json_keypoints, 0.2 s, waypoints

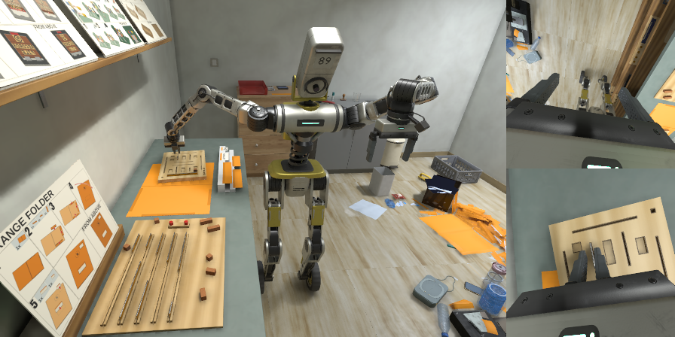R -293 -665 908, -50 -5 -87, -11 99 0, 15. L 464 156 1226, 0 0 -100, 0 -100 0, 110. Base. Camera 1208 -337 1603, -87 7 -48, 8 100 2
{"right": {"points": [-233.3, -659.2, 1012.1, -291.3, -682.4, 908.1, -295.1, -648.1, 908.3]}, "left": {"points": [464.1, 155.6, 1345.9, 464.2, 90.5, 1225.9, 464.0, 220.5, 1225.8]}, "base": [0.0, 0.0, 0.000]}

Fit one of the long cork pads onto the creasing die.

{"right": {"points": [-233.4, -659.4, 1029.1, -291.4, -682.4, 925.1, -295.1, -648.1, 925.3]}, "left": {"points": [464.1, 155.4, 1346.1, 464.1, 90.4, 1226.1, 463.9, 220.4, 1226.0]}}
